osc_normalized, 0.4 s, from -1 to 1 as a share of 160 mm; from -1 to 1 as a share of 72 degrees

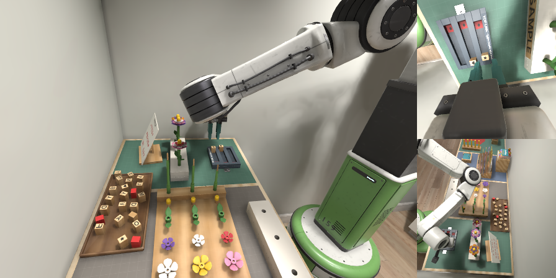R 471 -375 97, 3 12 -99, 97 -23 0, 25. Base. Camera 798 305 508, -35 -79 -49, -93 36 8

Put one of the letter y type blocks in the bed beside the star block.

[0.290, 0.280, 0.495, 0.008, -0.007, -0.193, 0.47, 0.000, 0.000, 0.000]
